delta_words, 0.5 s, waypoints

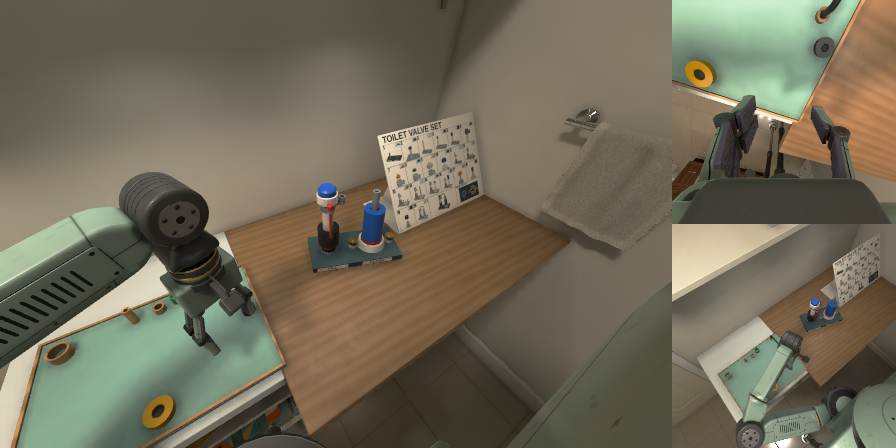R -186 418 229, 2 100 -1, 62 0 79, 67. Base. Camera 1342, 0 64 76, 100 0 0

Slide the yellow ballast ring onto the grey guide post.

R left 102 down 47 near 90 tipaway 1 cw 12 tipleft 1
